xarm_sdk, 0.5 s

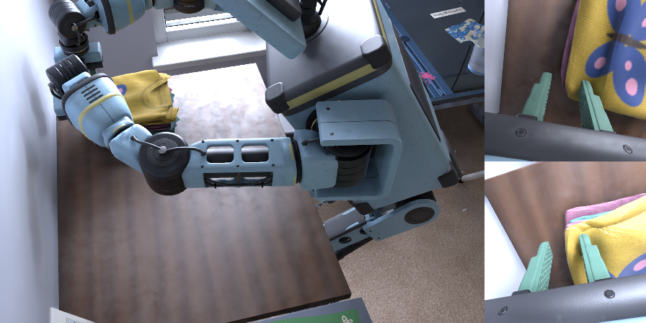R 682 -132 84, -1 1 -100, -98 -21 0, 34. L 650 7 82, 6 -26 -96, -98 -21 0, 34. Base. Camera 270 896 985, 0 -65 -76, -100 -1 0
right.set_servo_cartesian([682.2, -131.6, 83.8, 179.8, 0.7, -78.0])
right.set_gripper_position(264)
left.set_servo_cartesian([650.4, 6.8, 81.6, -179.9, -15.3, -77.9])
left.set_gripper_position(261)
base.move(0.0, 0.0, 0.0)

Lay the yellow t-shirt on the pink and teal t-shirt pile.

right.set_servo_cartesian([692.9, -129.0, 101.7, 179.9, 0.7, -78.0])
right.set_gripper_position(265)
left.set_servo_cartesian([661.5, 8.3, 101.4, -179.7, -14.9, -77.8])
left.set_gripper_position(260)
